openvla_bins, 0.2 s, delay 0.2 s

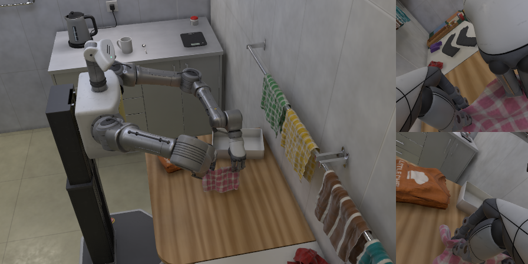R 40 172 1772, 2 77 64, 23 -62 75, 0, tips 17 42 134, 27 55 135, 5 56 136, -11 53 132. L 167 166 1775, 3 77 63, -21 -62 76, 0, tips 17 -39 135, 25 -55 136, 6 -53 136, -11 -51 131. Base. Camera 1400, -3 -77 -63

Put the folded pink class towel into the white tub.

129 123 134 128 129 128 0 128 128 128 128 128 128 128 128 128 128 128 128 130 124 133 128 128 128 0 128 128 128 128 128 128 128 128 128 128 128 128 128 128 128
